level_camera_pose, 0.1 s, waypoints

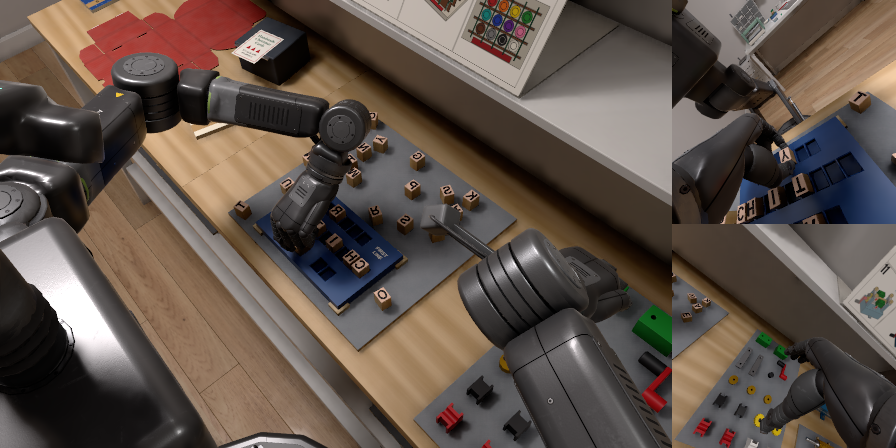R 166 580 300, 0 100 0, 78 0 63, 96, tips 15 -12 123, 21 106 124, 4 106 125, -13 107 122, -28 104 102. L -146 786 572, -4 100 -4, 75 6 66, 6, tips 15 -34 123, 16 -64 125, 6 -45 63, -11 -43 56, -22 -42 51. Base. Camera 1612, -9 79 61, 99 11 0
R541645325500600500578500563096t500500500i500500500m500500500r500500500l500500500 L463697393496600496575506566006t500500500i500500500m500500500r500500500l500500500 B500500500

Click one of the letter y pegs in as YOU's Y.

R542645325 L463699393496600496576506565000t505466483i507535482m500500501l501501501
